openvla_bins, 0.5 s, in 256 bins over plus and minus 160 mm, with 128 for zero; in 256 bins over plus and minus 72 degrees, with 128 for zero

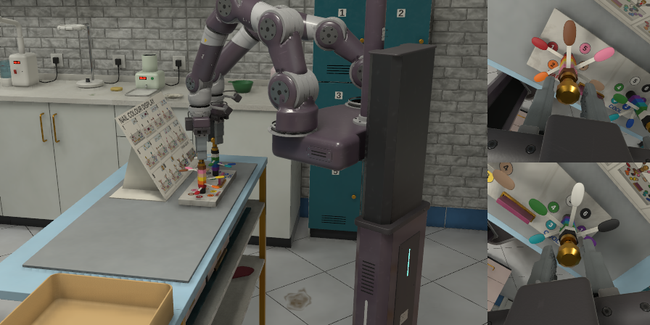R -97 -79 1992, 1 95 31, -65 -23 73, 35. L -131 -28 1834, 1 95 31, -17 -31 94, 35. Base. Camera 698, -1 -95 -31

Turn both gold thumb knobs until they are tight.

128 128 128 127 31 96 94 128 128 127 127 28 95 94 128 128 128
